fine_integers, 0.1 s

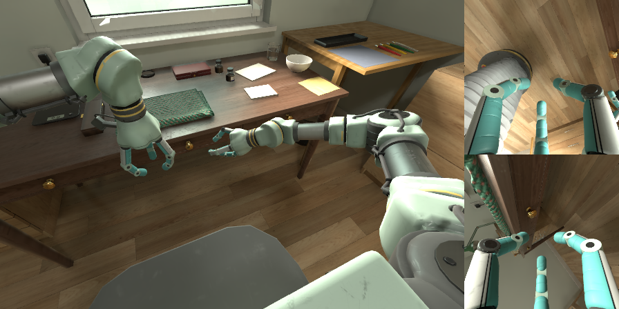R 609 -184 738, 56 63 -54, -80 22 -56, 48, tips 0 -32 146, 27 16 146, -28 16 147. L 478 25 879, 0 0 -100, 100 -4 0, 45, tips 0 30 147, 26 -15 147, -26 -16 147. Base. Head -23 46. Camera 101 -33 1251, 64 -27 -72, -39 -92 0
60950,-18394,73761,-15179,15089,710,4780,0,-3200,14639,2723,1613,14635,-2765,1620,14668,47810,2491,87885,-22701,-21712,-15,4458,0,3017,14664,2595,-1504,14652,-2649,-1554,14668,0,0,0,-3973,8009

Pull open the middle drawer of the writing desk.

64004,-16166,71982,-13253,15585,410,4789,0,-3203,14636,2726,1625,14630,-2772,1632,14662,47802,2488,87886,-22700,-21712,-15,4408,0,2946,14667,2561,-1446,14664,-2710,-1583,14655,16,-17,1,-3970,8010
